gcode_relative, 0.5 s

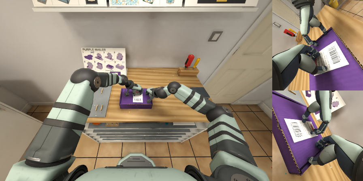R 556 -100 936, 5 2 -100, 93 37 5, 44, tips 13 10 104, 18 67 105, 4 67 105, -11 68 102. L 580 -10 938, 1 -1 -100, -31 95 -1, 42, tips 12 -13 104, 18 -65 105, 2 -70 106, -11 -66 102. Base. Head 0 50. Camera 131 0 1523, 64 0 -77, 0 -100 0

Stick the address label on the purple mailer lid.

T1 G91 G1 X0.0 Y0.0 Z0.0 A0.0 B0.0 C0.0 S43.4
T1 M100 (thumb) -0.9 0.4 -0.1
T2 G91 G1 X-38.9 Y-1.2 Z1.2 A0.0 B0.0 C0.0 S27.2
T2 M100 (thumb) 0.3 -12.5 -1.5
T2 M100 (index) 0.0 6.1 0.0
T2 M100 (middle) -0.1 5.3 -1.9
